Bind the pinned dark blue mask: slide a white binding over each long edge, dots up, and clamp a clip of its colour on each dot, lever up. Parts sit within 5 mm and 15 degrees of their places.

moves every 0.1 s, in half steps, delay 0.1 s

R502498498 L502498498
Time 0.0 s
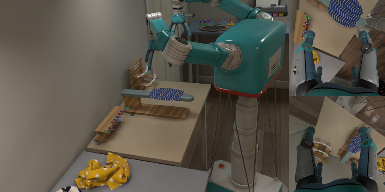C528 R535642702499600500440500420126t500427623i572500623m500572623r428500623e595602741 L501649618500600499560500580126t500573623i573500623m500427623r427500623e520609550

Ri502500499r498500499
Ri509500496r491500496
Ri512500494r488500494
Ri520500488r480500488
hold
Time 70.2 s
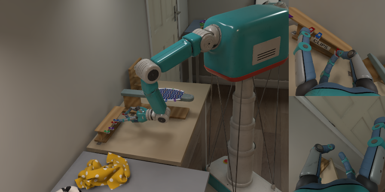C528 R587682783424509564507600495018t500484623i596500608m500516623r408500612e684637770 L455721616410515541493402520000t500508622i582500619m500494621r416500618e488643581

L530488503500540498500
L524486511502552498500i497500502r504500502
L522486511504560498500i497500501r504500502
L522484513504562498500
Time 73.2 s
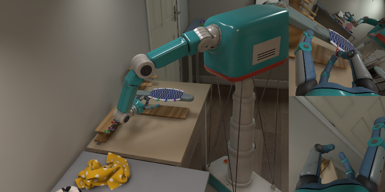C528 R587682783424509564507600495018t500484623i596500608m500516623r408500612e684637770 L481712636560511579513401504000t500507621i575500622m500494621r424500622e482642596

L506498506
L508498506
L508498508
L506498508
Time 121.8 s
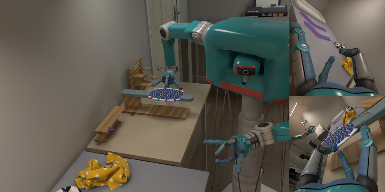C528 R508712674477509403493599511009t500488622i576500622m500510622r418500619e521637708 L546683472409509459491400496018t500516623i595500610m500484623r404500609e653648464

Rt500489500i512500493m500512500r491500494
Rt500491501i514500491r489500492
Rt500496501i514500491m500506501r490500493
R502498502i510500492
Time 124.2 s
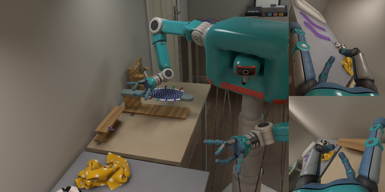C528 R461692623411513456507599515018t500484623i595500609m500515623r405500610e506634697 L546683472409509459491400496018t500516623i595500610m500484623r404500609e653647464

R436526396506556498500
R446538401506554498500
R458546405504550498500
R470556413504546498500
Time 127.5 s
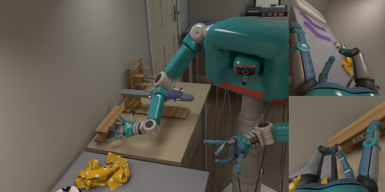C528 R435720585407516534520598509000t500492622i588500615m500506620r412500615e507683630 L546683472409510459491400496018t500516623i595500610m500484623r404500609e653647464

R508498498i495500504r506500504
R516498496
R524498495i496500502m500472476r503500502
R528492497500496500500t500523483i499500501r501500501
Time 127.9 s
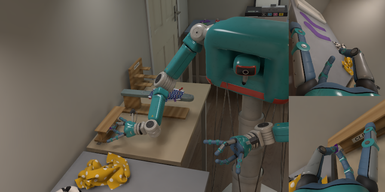C528 R438720584407516534520598509000t500492622i583500619m500506620r417500619e508684630 L546683472409510459491400496018t500516623i595500610m500484623r404500609e653647464

R530480505500490500500
R523462527498480500500i499500501
R515444550498466500500i501500499r499500499e471470623
R506430570498456500500
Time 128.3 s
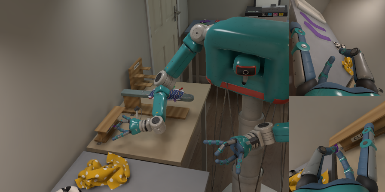C528 R443713589403516518518598512000t500492622i582500619m500506621r417500619e505682647 L546683472409510459491400496018t500516623i595500610m500484623r404500609e653648464

R504420584496448500500
R508420592494442502500
R518430596496438502500
R530444601496438502500
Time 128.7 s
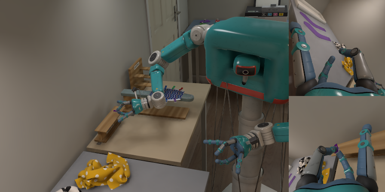C528 R446697607404516476512598516000t500492622i580500621m500506621r420500621e502655684 L546683472409509459491400496018t500516623i595500610m500484623r404500609e652648464

R542462605496438502500
R552476607496440500500
R561488611498442500500
R565494612498444500500
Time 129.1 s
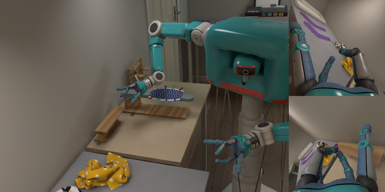C528 R455692627421515440505598518000t500492622i580500621m500506620r420500621e507621698 L546683472409509459491400496018t500516623i595500610m500484623r404500609e652648464

R569496612496446500500t500523482m500472477
R573498612496448498500
R575500612496450498500
R575500612496454500500
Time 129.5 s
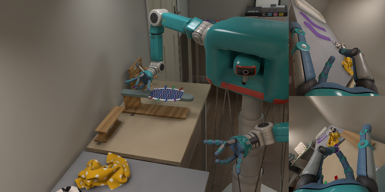C528 R474692654455514412498599517000t500492622i580500621m500506621r420500621e509613699 L546683472409509459491400496018t500516623i595500610m500484623r404500609e652648464

R573504612496456500500
R570510608496460500500
R564518600496464500500e525560527
R554530583498470500500e527570523
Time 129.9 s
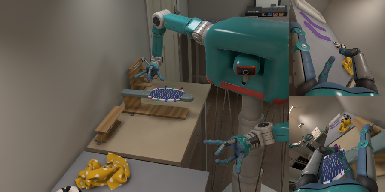C528 R488694675481512403494599514000t500492622i580500621m500506621r420500621e514622705 L546683472409509459491400496018t500516623i595500610m500484623r404500609e653647464

R539548559498478500500e528582517
R525560535498486500500
R512560510
R502548494
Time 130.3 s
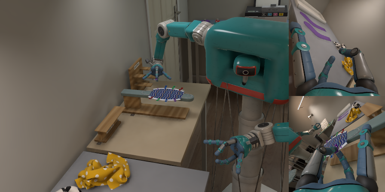C528 R496707686496511401492599511000t500492622i580500621m500506621r420500621e520640707 L546683472409509459491400496018t500516623i595500610m500484623r404500609e653648463

R500532490
R500516492
R500504496m500473478
hold
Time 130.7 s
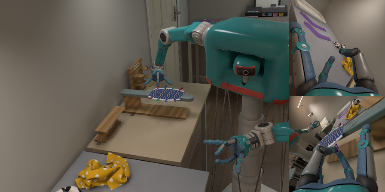C528 R496712684495511401492599511000t500492622i580500621m500506621r420500621e520644706 L546683472409509459491400496018t500516623i595500610m500484623r404500609e653648463

hold
hold
R500498500500498500500
R500498498
R500496494
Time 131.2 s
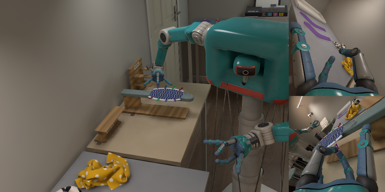C528 R496712684496511401492599511000t500492622i580500621m500506621r420500621e520644706 L546683472409509459491400496018t500516623i595500610m500484623r404500609e653648463

R500496492
R500498490
R500498490
R500496490500498502500
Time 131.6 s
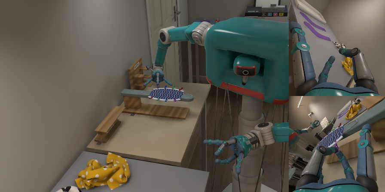C528 R496712682496511401492599511000t500492622i580500621m500506621r420500621e519643706 L546683472409509459491400496018t500516623i595500610m500484623r404500609e653648463

R500496490
R498496490
R500498490t500524481m500473479
R500498492
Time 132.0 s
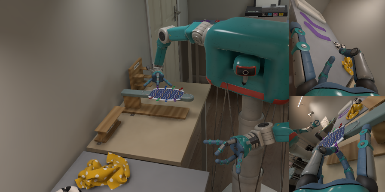C528 R496711680497511401491599511000t500492622i580500621m500506621r420500621e519641706 L546683472409509459491400496018t500516623i595500610m500484623r404500609e653648463

R500498492
R500498490
R500498490
R500498490t500523482m500471477
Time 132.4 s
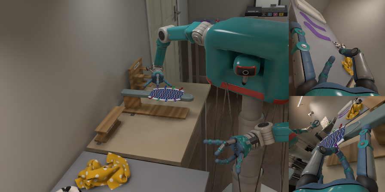C528 R496712677497511401491599511000t500493621i580500621m500507622r420500621e518641706 L546683472409509459491400496018t500516623i595500610m500484623r404500609e653648463

R500498490
R500498492
hold
Rt500519486m500476482
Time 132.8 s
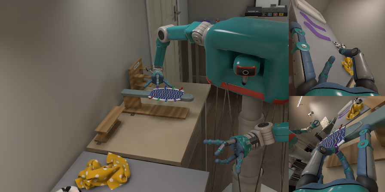C528 R496712675497511401491599511000t500493621i580500621m500507622r420500620e518640705 L546683472409509459491400496018t500516623i595500610m500484623r404500609e653648463

Rt500508495i502500499m500490494r499500499
R500498498t500499500i501500500m500501500r499500500
Rt500498500m500502500
Rt500498499m500501499
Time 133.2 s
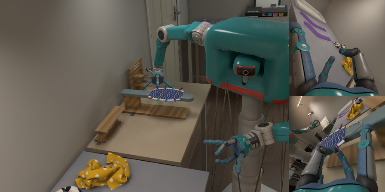C528 R495712675497511401491599511006t500491622i581500620m500510623r421500621e517640705 L546683472409509459491400496018t500516623i595500610m500484623r404500609e653648463

Rt500497499m500502499
Rt500490500i507500496m500509500r493500495
Rt500491501i508500494m500511500r492500494
Ri512500491m500509501r492500494
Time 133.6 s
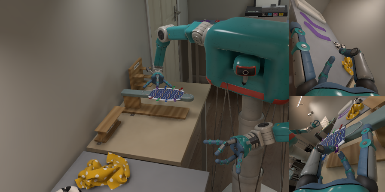C528 R495712675497511401491599511017t500485622i583500619m500515622r417500619e517640705 L546683472409509459491400496018t500516623i595500610m500484623r404500609e653648463

R502498502t500497501i510500492m500504501r490500493
R502498506i508500493r492500494
R502498510i505500496r493500495
R502498516
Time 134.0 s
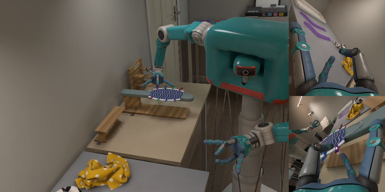C528 R496712676497511401491599511028t500480623i594500610m500521623r406500611e518640706 L546683472409509459491400496018t500516623i595500610m500484623r404500609e653648463

R501496522
R503494528
R505490532500502500500t500503500m500497500r499500499
R507476528500506500500t500503499m500495498
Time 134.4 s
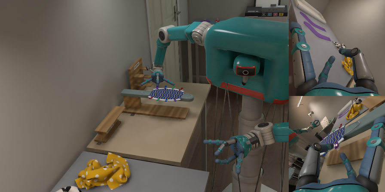C528 R496711681497511401491599511028t500480623i596500609m500521623r404500609e519642706 L546683472409509459491400496018t500516623i595500610m500484623r404500609e653648463

R511460524500510500500t500511495i497500503m500484492r502500502
R520444518500514500500t500501500i500500499m500497499r500500499
R524430513500518500500t500508496i498500502m500488494r502500502
R522430511500518500500t500496503i501500499m500506504r499500499
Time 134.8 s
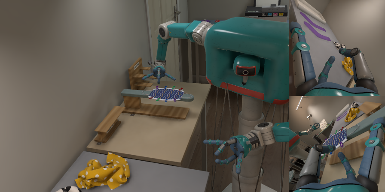C528 R500699686486511402493599513012t500486621i594500610m500511620r406500610e519629708 L546683472409509459491400496018t500516623i595500610m500484623r404500609e653648463

R520438508500516500500t500502499i501500499m500497499r499500499
R516454506500510500500t500496503i503500497m500507504r498500498
R510470504500506500500t500503499i501500499m500496499r499500499
R504484502498504500500t500498502i503500498m500505503r498500498
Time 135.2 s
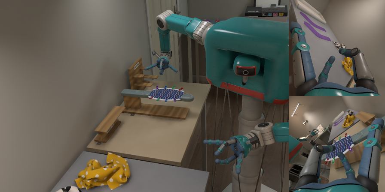C528 R503690688477512403494599514013t500486622i594500611m500513621r406500611e517619706 L546683472409509459491400496018t500516623i595500610m500484623r404500609e653648463

Rt500498501i503500497r497500497
hold
Rm500502501
hold
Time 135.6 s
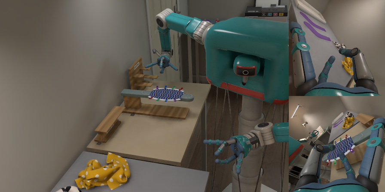C528 R503689688477511403494599513018t500484623i596500608m500516623r406500611e517618706 L546683472409509459491400496018t500516623i595500610m500484623r404500609e653648463

hold
hold
R502498500
hold
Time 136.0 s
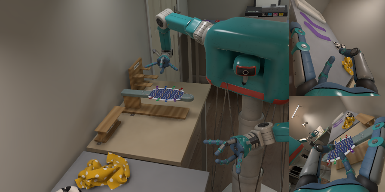C528 R503689688477511403494599513018t500484623i597500608m500516623r406500611e517618706 L546683472409509459491400496018t500516623i595500610m500484623r404500609e653648463

hold
hold
hold
hold
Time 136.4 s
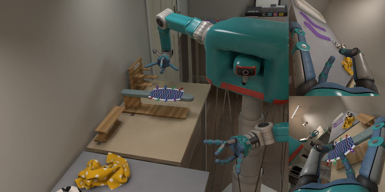C528 R503689688477511403494599513018t500484623i597500608m500516623r406500611e517618706 L546683472409509459491400496018t500516623i595500610m500484623r404500609e653648463

done
